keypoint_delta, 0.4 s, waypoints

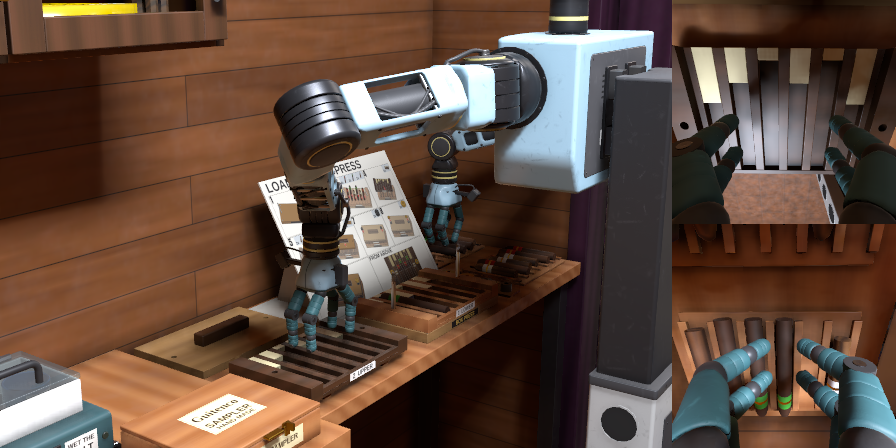R 246 576 2087, 0 100 0, -60 0 -80, 24, tips 19 -20 131, 19 20 131, -19 20 131, -19 -20 131. L -28 556 1433, 0 100 0, 60 0 80, 86, tips 19 51 131, 19 -51 131, -19 -51 131, -19 52 131. Base. Camera 617, 0 25 97, 100 1 0

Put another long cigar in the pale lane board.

R494517505510500481520500495t500504500i500496499m500496499r500505499 L500500500t500500500i500499500m500500500r500500500 B500500500
